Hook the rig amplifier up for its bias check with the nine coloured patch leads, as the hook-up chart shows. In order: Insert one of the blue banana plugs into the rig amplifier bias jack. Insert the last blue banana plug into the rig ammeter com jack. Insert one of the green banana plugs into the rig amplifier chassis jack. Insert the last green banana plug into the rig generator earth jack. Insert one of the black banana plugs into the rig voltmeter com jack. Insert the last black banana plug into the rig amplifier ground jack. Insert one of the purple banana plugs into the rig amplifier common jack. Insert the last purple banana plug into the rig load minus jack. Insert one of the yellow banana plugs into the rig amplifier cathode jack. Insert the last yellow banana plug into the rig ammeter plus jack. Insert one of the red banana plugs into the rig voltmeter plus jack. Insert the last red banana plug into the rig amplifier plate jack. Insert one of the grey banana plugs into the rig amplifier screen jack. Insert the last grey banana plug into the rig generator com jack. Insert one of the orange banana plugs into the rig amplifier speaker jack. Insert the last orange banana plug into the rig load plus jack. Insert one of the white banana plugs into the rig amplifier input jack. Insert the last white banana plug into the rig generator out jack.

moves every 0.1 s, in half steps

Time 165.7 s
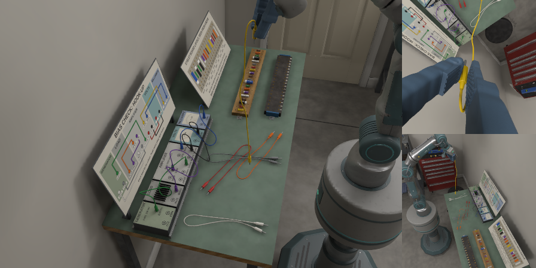C548 R530652475462591483533496406010e631646465

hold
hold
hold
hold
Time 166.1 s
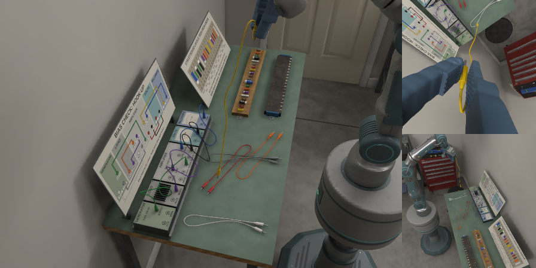C548 R530652475462591483533496406010e631646465

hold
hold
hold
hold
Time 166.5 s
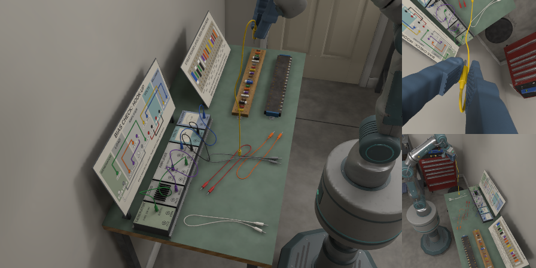C548 R530652475462591483533496406010e631646465

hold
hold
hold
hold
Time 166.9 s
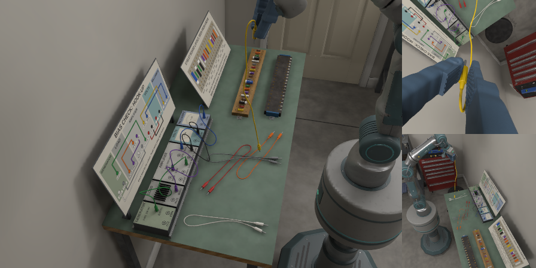C548 R530652475462591483533496406010e631646465

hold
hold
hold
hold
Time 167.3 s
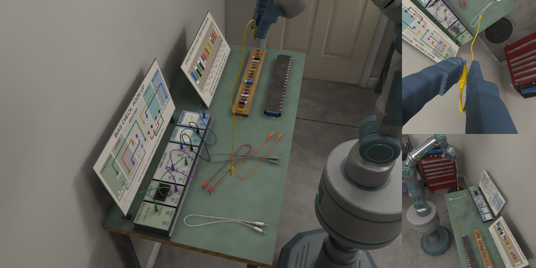C548 R530652475462591483533496406010e631646465

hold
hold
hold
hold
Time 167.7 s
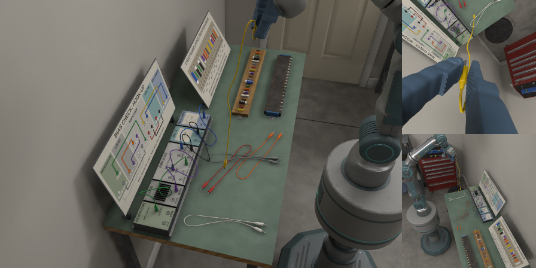C548 R530652475462591483533496406010e631646465

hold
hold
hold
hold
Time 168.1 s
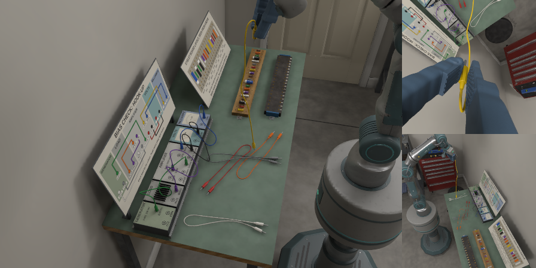C548 R530652475462591483533496406010e631646465

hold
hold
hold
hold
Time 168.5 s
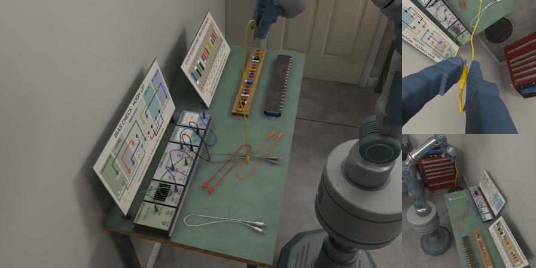C548 R530652475462591483533496406010e631646465

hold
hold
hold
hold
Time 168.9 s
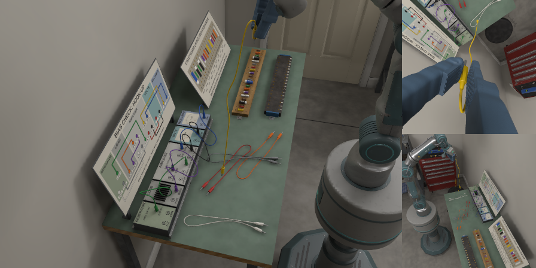C548 R530652475462591483533496406010e631646465

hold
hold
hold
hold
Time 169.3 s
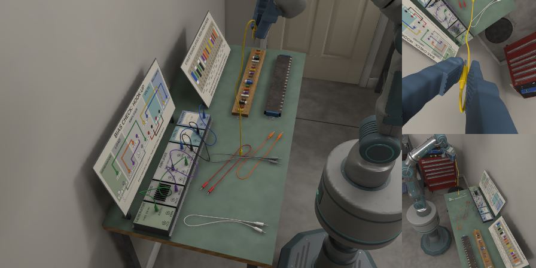C548 R530652475462591483533496406010e631646465

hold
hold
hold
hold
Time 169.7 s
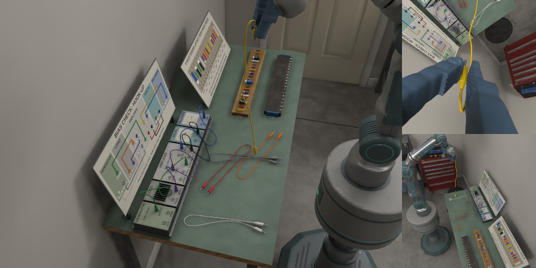C548 R530652475462591483533496406010e631646465

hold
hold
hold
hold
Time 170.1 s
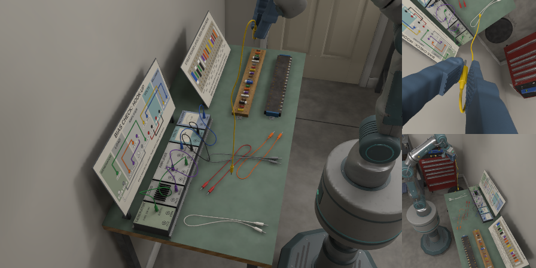C548 R530652475462591483533496406010e631646465

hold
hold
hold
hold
